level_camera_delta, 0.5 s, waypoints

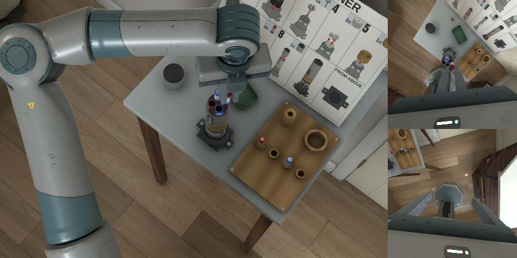R 243 922 -28, 0 100 0, 50 0 -87, 128. L 66 995 422, 1 100 0, 99 -1 17, 13. Camera 1253, 0 94 33, 100 1 0

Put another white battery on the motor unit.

R501500500500500500500 L496506503501499500487
